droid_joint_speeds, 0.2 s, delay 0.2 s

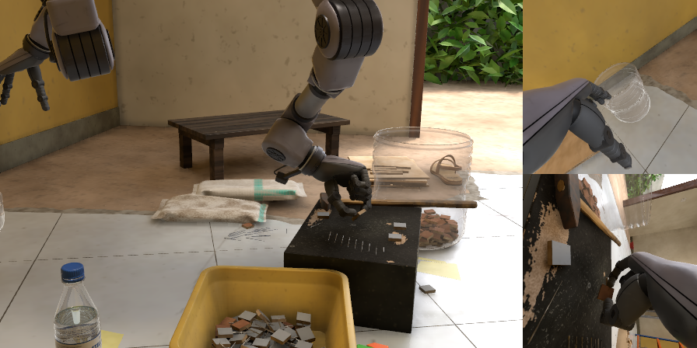R joints -34 6 92 134 88 -104, 26 -374 164, -59 -28 -75, 32 -94 9, 11, tips 15 28 109, 22 62 110, 5 45 62, -12 43 56, -28 40 51. L joints -4 -11 102 -45 -73 62, 435 303 364, 10 3 -100, -49 -87 -7, 96, tips 15 12 123, 26 -105 124, 5 -106 125, -16 -106 122, -40 -102 103. Torso joints 20. Base. Camera -1042 150 559, 93 -27 -26, -28 -96 0

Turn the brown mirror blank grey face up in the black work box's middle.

[0.63, -0.17, -1.14, -0.58, 0.39, -0.14, 1.00, 0.000, 0.000, 0.000, 0.000, 0.000, 0.000, 0.000, 0.000, 0.000, 0.000, 0.000, 0.000, 0.000, 0.000, 0.000, -0.01, 0.00, 0.00, 0.00, 0.00, 0.00, 0.00, 0.000, 0.000, 0.000, 0.000, 0.000, 0.000, 0.000, 0.000, 0.000, 0.000, 0.000, 0.000, 0.000, 0.000, 0.000, 0.000, 0.000, 0.000, 0.00]
